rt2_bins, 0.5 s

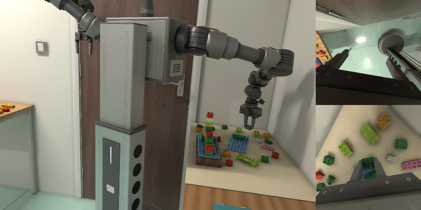R 510 -432 74, 18 0 -98, -25 -97 -4, 30. L 140 545 426, 0 0 -100, 0 -100 0, 110. Base. Camera -896 -687 496, 82 52 -24, 55 -84 6

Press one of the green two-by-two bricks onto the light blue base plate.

0 49 136 118 144 126 192 255 128 128 128 128 128 128 0 128 128 128
